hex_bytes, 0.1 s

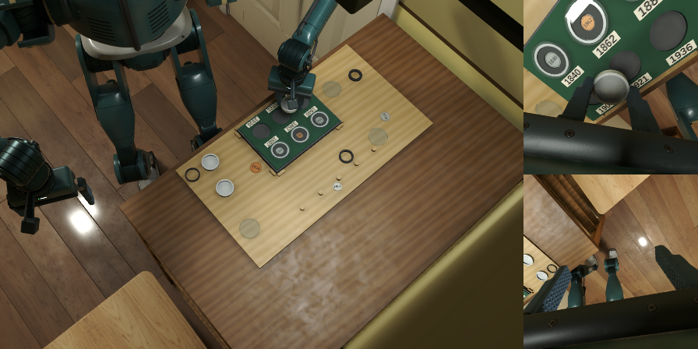R -390 1046 380, 0 100 0, -96 0 -27, 110. L 88 1267 751, 1 100 0, -97 1 25, 44. Base. Camera 2141, 1 92 40, 100 -1 0

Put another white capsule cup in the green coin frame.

80080080080080080000077D7AC828800800800A6D800800800
